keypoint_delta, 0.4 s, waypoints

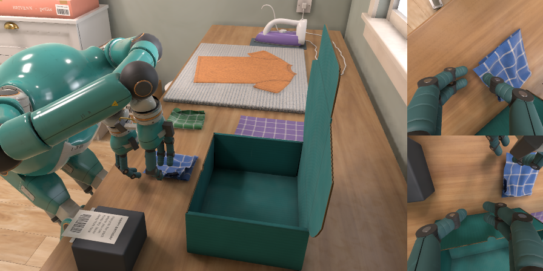R -98 493 659, 10 98 15, 21 -17 96, 27, tips 0 -23 145, 12 21 147, -12 22 146. L -171 579 777, 19 95 23, 75 -30 59, 25, tips 0 21 145, 12 -20 146, -12 -20 147. Base. Camera 1382, 0 53 85, 100 0 0

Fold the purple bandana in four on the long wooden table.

R500500500499501496501499504t500500500i500500500m500500500 L499481501504498500497501495t500500500i500500500m500499500 B500500500
